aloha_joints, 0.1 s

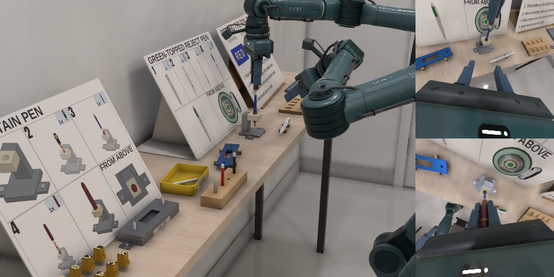R joints 94 14 -87 60 -89 96 -167, 578 -88 164, 0 0 -100, 54 -84 0, 15. L joints 69 32 -77 129 33 -77 -117, 442 -5 155, 65 -41 -64, -53 -85 1, 45. Torso joints 345. Camera 145 1498 579, 32 -88 -34, -94 -34 0
[1.212, 0.552, -1.345, 2.253, 0.584, -1.350, -2.045, 0.41, 1.640, 0.251, -1.515, 1.040, -1.549, 1.671, -2.919, 0.14, 0.345]

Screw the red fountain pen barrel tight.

[1.212, 0.552, -1.345, 2.251, 0.584, -1.350, -2.045, 0.41, 1.635, 0.251, -1.517, 1.041, -1.552, 1.666, -2.919, 0.12, 0.345]
